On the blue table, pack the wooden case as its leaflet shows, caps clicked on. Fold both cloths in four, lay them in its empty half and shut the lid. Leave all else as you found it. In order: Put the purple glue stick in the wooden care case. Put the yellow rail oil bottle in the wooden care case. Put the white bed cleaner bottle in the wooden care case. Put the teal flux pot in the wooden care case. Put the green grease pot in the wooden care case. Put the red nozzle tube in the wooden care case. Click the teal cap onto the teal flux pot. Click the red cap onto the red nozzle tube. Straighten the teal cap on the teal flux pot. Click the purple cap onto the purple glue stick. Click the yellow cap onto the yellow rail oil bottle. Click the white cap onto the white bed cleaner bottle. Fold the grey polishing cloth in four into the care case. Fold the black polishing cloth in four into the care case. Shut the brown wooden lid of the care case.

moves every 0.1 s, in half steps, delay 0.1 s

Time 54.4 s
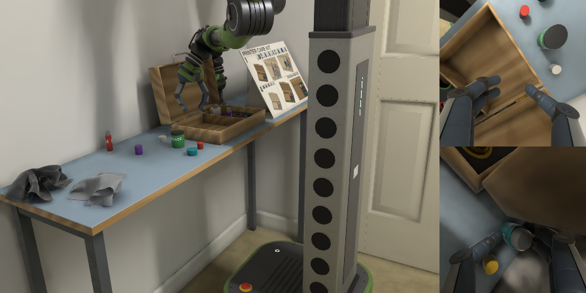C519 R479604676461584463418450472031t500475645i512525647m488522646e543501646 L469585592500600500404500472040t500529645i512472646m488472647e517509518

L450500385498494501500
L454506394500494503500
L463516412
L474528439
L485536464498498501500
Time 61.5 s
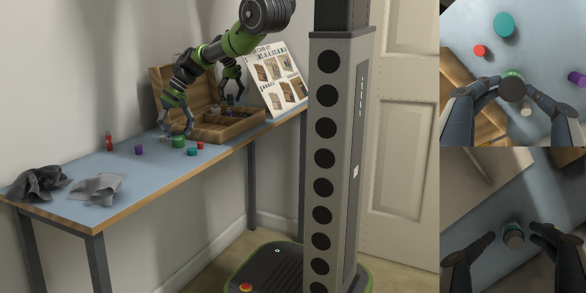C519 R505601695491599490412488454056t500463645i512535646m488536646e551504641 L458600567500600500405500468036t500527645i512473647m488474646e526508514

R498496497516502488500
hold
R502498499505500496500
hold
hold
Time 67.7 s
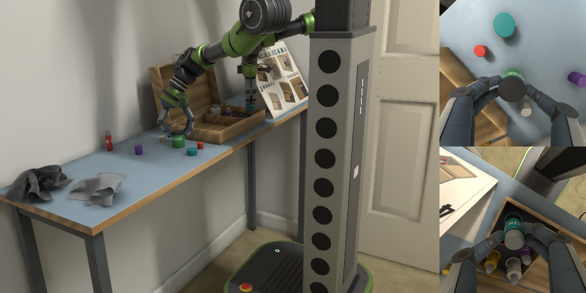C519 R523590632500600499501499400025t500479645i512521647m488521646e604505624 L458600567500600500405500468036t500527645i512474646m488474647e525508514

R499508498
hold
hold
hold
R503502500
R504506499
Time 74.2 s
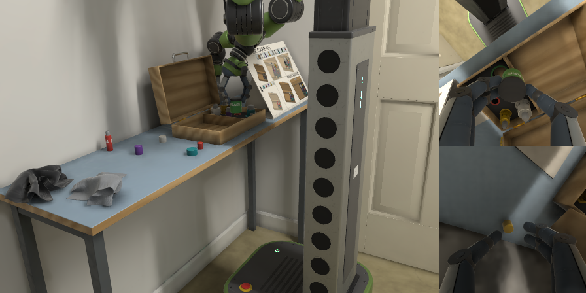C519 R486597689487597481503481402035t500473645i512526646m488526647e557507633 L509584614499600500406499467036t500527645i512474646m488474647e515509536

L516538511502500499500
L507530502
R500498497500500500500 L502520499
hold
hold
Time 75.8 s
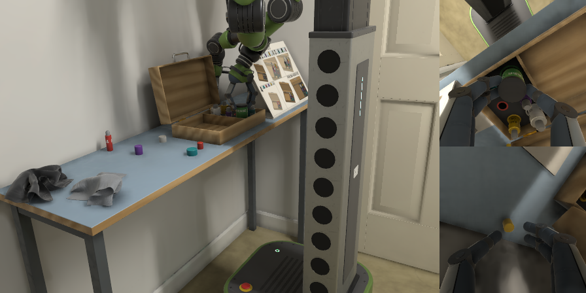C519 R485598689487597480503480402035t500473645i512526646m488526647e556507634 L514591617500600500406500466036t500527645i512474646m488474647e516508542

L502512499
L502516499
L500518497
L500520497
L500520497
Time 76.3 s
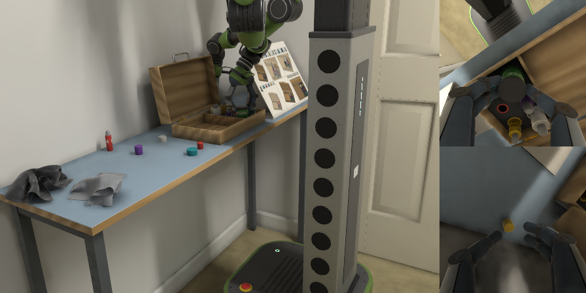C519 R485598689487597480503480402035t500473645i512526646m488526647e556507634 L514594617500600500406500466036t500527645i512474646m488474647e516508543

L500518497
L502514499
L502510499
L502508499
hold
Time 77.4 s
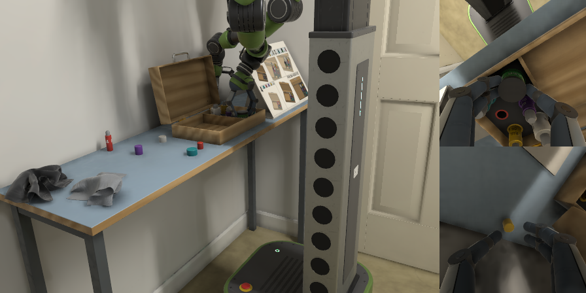C519 R485598689487597480503480402035t500473645i512526646m488526647e556507634 L514598617500600500406500466036t500528645i512474646m488474647e517508545

Lt500502500i500497500m500497500
Lt500501500
Lt500501500
L500488497i500500499
L500468497i500501500
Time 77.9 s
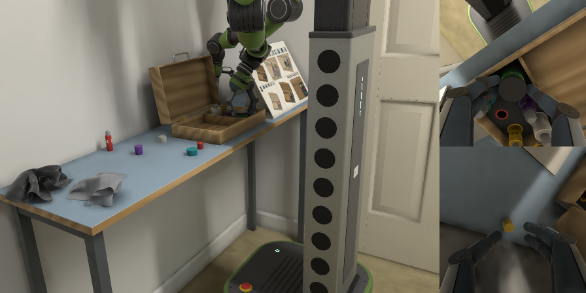C519 R485598689487597480503480402035t500473645i512526646m488526647e556507634 L514598617500600500406500466042t500530645i512471646m488471647e517508545

L494448492m500499500
L482434486500498500500i500499501
L461440472500496500500
L436458456500492500500
L416478443500490500500
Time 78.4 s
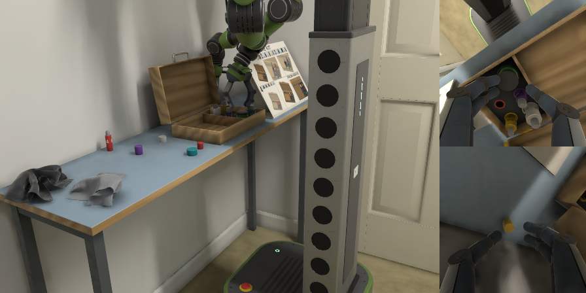C519 R485598689487597480503480402035t500473645i512526646m488526647e556507634 L511588615500600500406500465043t500531645i512471647m488470647e515509540

L403490436500488500500
L398496432501488502500
L398498430500486503500
L398498429500486503500
L398498429500486503500
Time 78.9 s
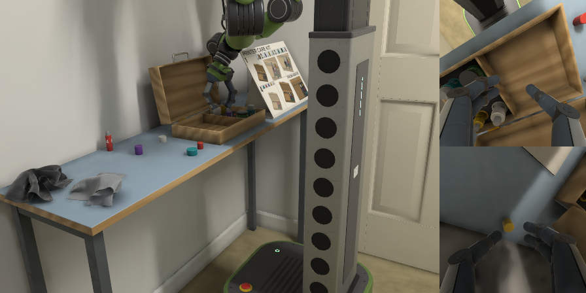C519 R485598689487597480503480402035t500473645i512526646m488526647e556507634 L492587603500600500409500458043t500531645i512470647m488470647e513510528

L396498431501488502500
L396500431500488500500
L395500432500488500500
L394500435498488501500
L393498439500488503500
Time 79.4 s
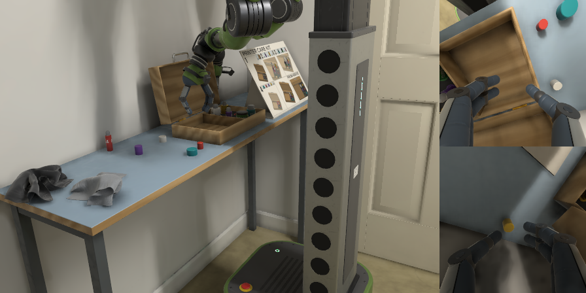C519 R485598689487597480503480402035t500473645i512526646m488526647e556507634 L472587590501600500413501450043t500531645i512470647m488470647e516509521

L391498443500488503500
L388498450500488503500
L386500454500488503500
L383498456500488503500
L383500456500488503500
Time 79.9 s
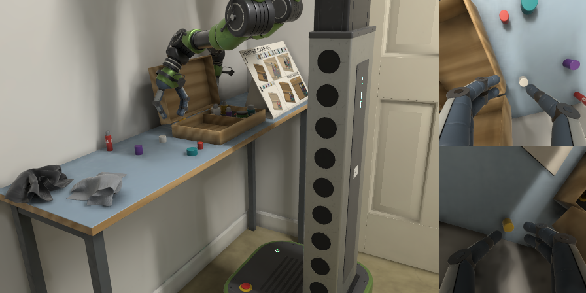C519 R485598689487597480503480402035t500473645i512526646m488526647e556507634 L451587581500600500417501444043t500531645i512470647m488470647e517509523

L383498456498488501500
L383498456498488501500
L383498456498488501500
L383498456500488503500
L383498456500488503500
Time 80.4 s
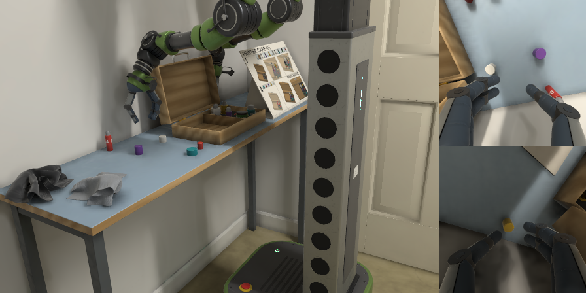C519 R485598689487597480503480402035t500473645i512526646m488526647e556507634 L428587572501600500422500437043t500531645i512470647m488470647e509509531

L383498456501488502500
L391502460500490500500
L403508466500490500500
L421516475
L442524484
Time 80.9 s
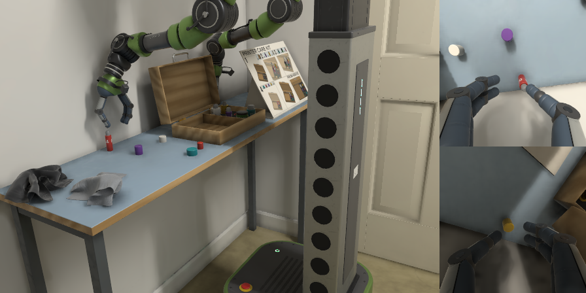C519 R485598689487597480503480402035t500473645i512526646m488526647e557507634 L407588565501600500427501432043t500531645i512470647m488470647e495507538

L464522492
L482516496
hold
hold
hold
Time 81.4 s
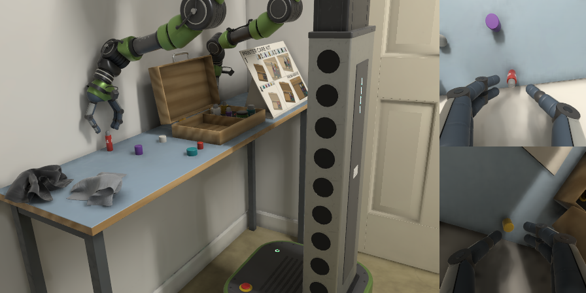C519 R485598689487597480503480402035t500473645i512526646m488526647e557507633 L401591564500600500428500431043t500531645i512470647m488470647e487505541

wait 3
L503498500
hold
hold
L503506500t500495500i500505500m500506500
L501514502
L501524502t500495500i500505500
L503530500t500499500i500501500m500501500
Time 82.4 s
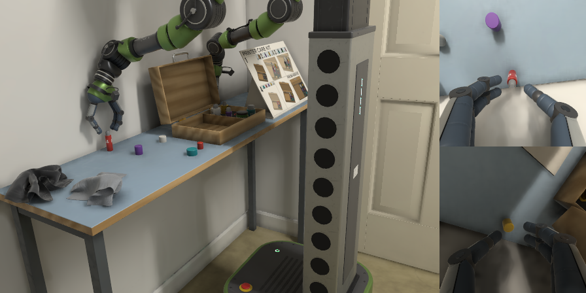C519 R485598689487597480503480402035t500473645i512526646m488526647e557507634 L401592564500600500428500431035t500527645i512474647m488475647e486505541

L502532499t500495499i500504499m500504499
L502530499t500497500i500503500m500502500
L502524499t500496499i500504499m500504499
L502516499t500500501i500501500m500501500
hold
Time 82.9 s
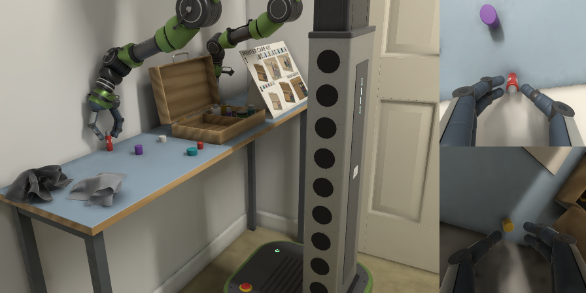C519 R485598689487597480503480402035t500473645i512526646m488526647e557507634 L401598564500600500428500431026t500522645i512479646m488478646e483503542

L500502500
hold
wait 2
Lt500494499i500504500m500504500
hold
Lt500494499i500504500m500504500
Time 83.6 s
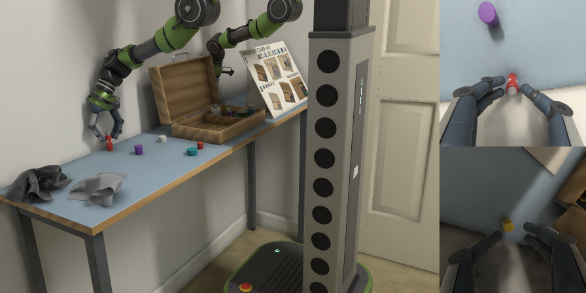C519 R485598689487597480503480402035t500473645i512526646m488526647e557507633 L401599564500600500428500431023t500520646i512480646m488480646e483503543

Lt500495500i500504500m500504500
Lt500496500i500504500m500504500
Lt500496500i500504500m500504500
Lt500501500i500499500m500505500
Lt500499500i500500501m500501500
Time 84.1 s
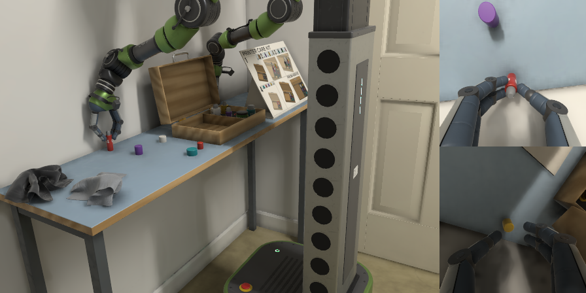C519 R485598689487597480503480402035t500473645i512526646m488526647e557507633 L401599564500600500428500431013t500515646i512484647m488485647e483503543

Lt500495498i500503499m500502499
Lt500491497i500506498m500504498
Lt500493497i500505498
Li500506498m500505498
Lt500494498
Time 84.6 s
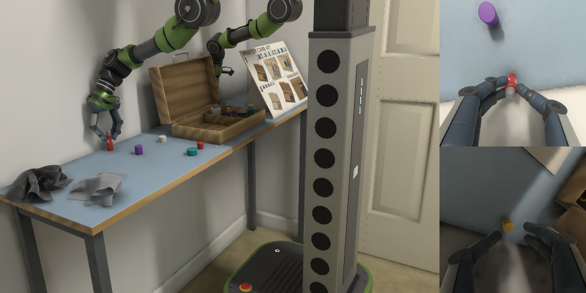C519 R485598689487597480503480402035t500473645i512526646m488526647e557507633 L401599564500600500428500431011t500513645i512485646m488486646e483503543

Lm500505498
hold
hold
L507480500
L517462499500502500500
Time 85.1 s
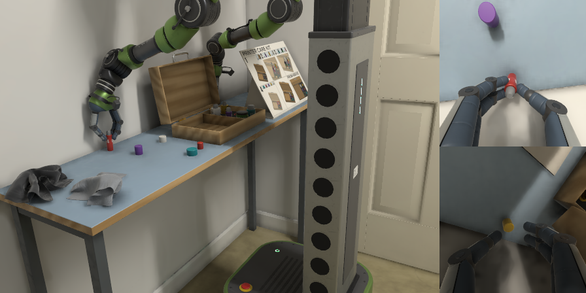C519 R485598689487597480503480402035t500473645i512526646m488526647e557507633 L401599564500600500428500431011t500513645i512485646m488486646e483503543

L544454512500510500500
L575454526500520500500
L599460537500528500500
L611462543500534500500
L615466545502534499500t500492497i500507498m500506498
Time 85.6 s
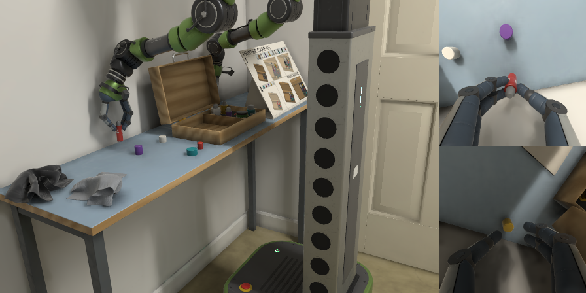C519 R485598689487597480503480402035t500473645i512526646m488526647e557507633 L411591568500600500421500438011t500513645i512485646m488486646e494507538

L615466548502536499500t500491496m500507497
L616468550502536499500i500508497
L615468551502536499500m500508497
L615470551502538499500
L614470554500538497500
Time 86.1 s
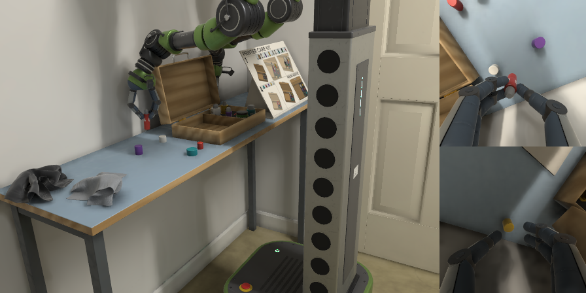C519 R485598689487597480503480402035t500473645i512526646m488526647e556507634 L433585578500600500409500459010t500513644i512485646m488486646e511509530

L613470555500540497500
L611472559500542497500
L609474563500542497500
L606476565500544497500
L604476569500546497500
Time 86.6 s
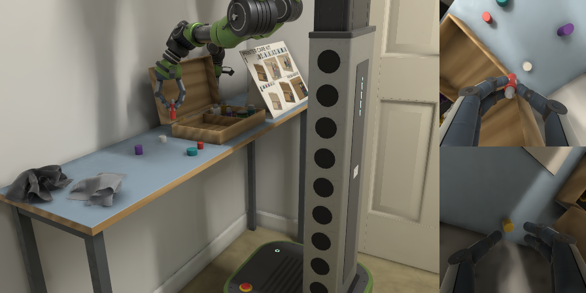C519 R485598689487597480503480402035t500473645i512526646m488526647e556507634 L454580589501600500401501484010t500513644i512485646m488486646e518509521

L600478572500548497500
L594482574500548497500
L590484575500548497500
L586486575500548497500
L584488577500548497500
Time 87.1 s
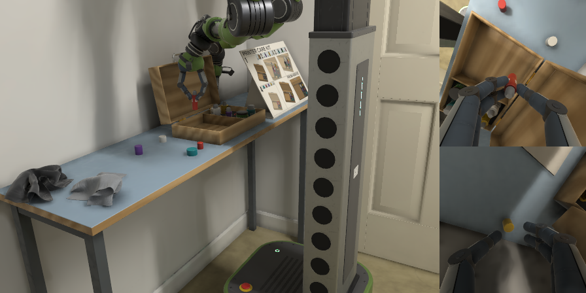C519 R485598689487597480503480402035t500473645i512526646m488526647e556507634 L472576603502600499401502516010t500513644i512485646m488486646e517509519

L581492576500548497500
L578494576500548497500
L576498576500548497500
L576502573500548497500
L574506574502548499500
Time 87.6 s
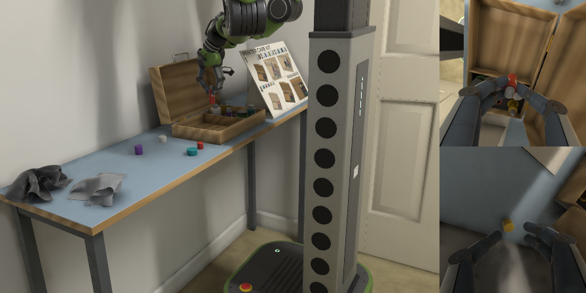C519 R485598689487597480503480402035t500473645i512526646m488526647e556507634 L487575618502600497411503546010t500513644i512485646m488486646e514509525

L575510571502548499500
L574514570502550499500
L572518568500550497500
L571526566499548498500
L569532563499546498500
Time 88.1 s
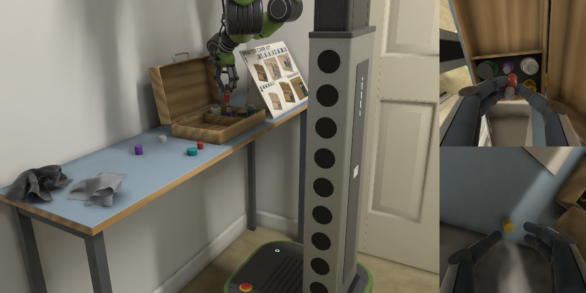C519 R485598689487597480503480402035t500473645i512526646m488526647e556507634 L501578631502600497431504572010t500513644i512485646m488486646e513509534

L556542550499538498500
L541552534502528499500
L523554517
L510550507
L503536500
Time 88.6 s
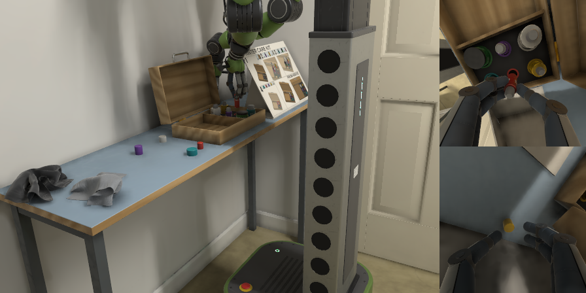C519 R485598689487597480503480402035t500473645i512526646m488526647e556507634 L510587640502600496447505585010t500513644i512485646m488486646e514508543

L502522499
hold
hold
hold
hold
hold
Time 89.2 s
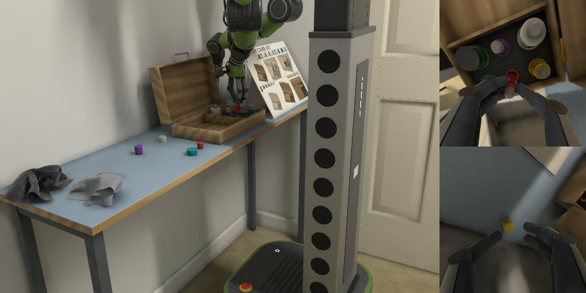C519 R485598689487597480503480402035t500473645i512526646m488526647e556507634 L510591640502600496448504585010t500513644i512485646m488486646e514508545

hold
L499498496
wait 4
L500502497
L500506497
L500510497
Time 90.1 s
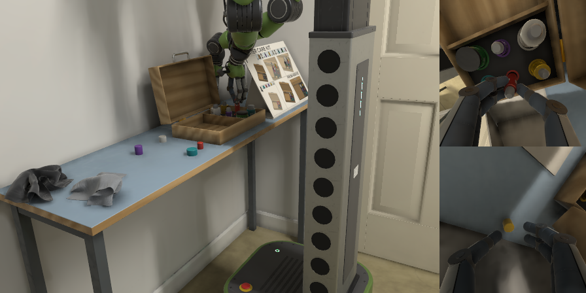C519 R485598689487597480503480402035t500473645i512526646m488526647e556507634 L510591640502600496448504585010t500513644i512485646m488486646e514508545

L500512497
L500516497
L502518499
L502520499500500500500
L502520499
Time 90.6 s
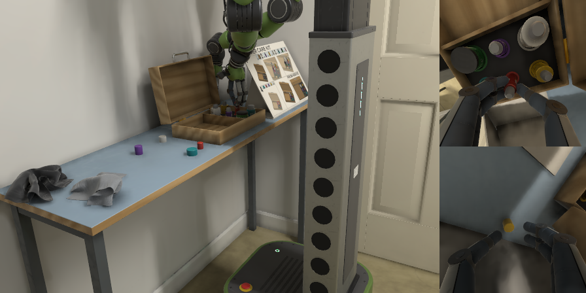C519 R485598689487597480503480402035t500473645i512526646m488526647e556507634 L510594640502600496448504585010t500513644i512485646m488486646e514508546

L500518497
L500516497
L500512497
L500508497
Lt500492498i500509497
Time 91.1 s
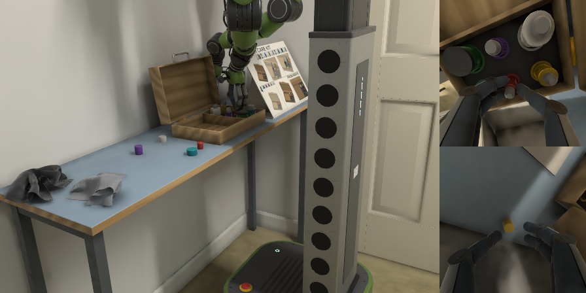C519 R485598689487597480503480402035t500473645i512526646m488526647e556507634 L510597640502600496448505585010t500513644i512485646m488486646e515507547

hold
hold
hold
Lt500493498i500506498m500506498
Lt500498499i500502499m500502499
Lt500501500i500499500m500499500
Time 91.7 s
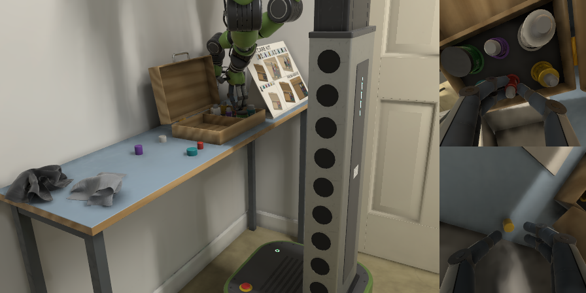C519 R485598689487597480503480402035t500473645i512526646m488526647e556507634 L510597640502600496448504585010t500514646i512485646m488487646e515507547

Lt500502500i500498500m500498500
Lt500503500i500497500m500497500
Lt500504500i500496500m500496500
Lt500505500i500496500m500495500
Li500498500m500497500
